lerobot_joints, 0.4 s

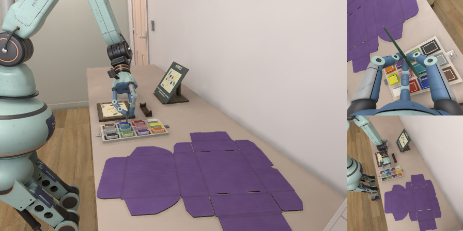R joints 7 25 129 -76 42 -55, 352 -212 93, 0 -67 -74, -48 65 -59, 10, tips 0 -13 146, 10 6 145, -11 7 146. Torso joints 278. Base. Camera 237 -1127 418, 28 89 -35, 96 -30 0
{"j1.pos": 6.6, "j2.pos": 25.4, "j3.pos": 128.9, "j4.pos": -76.2, "j5.pos": 42.3, "j6.pos": -55.4, "grip.pos": 7, "thumb_x.pos": 0.0, "thumb_y.pos": -13.2, "thumb_z.pos": 146.4, "index_x.pos": 10.3, "index_y.pos": 5.8, "index_z.pos": 145.3, "middle_x.pos": -11.5, "middle_y.pos": 6.7, "middle_z.pos": 146.5, "t1.pos": 278.0, "forward.pos": 0.0, "left.pos": 0.0, "turn_left.pos": 0.0}

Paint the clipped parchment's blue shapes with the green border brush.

{"j1.pos": 6.7, "j2.pos": 25.6, "j3.pos": 129.9, "j4.pos": -77.7, "j5.pos": 41.9, "j6.pos": -53.6, "grip.pos": 0, "thumb_x.pos": 0.0, "thumb_y.pos": -12.0, "thumb_z.pos": 145.8, "index_x.pos": 6.0, "index_y.pos": 3.4, "index_z.pos": 143.0, "middle_x.pos": -9.4, "middle_y.pos": 7.5, "middle_z.pos": 145.9, "t1.pos": 278.0, "forward.pos": 0.0, "left.pos": -0.2, "turn_left.pos": 0.0}
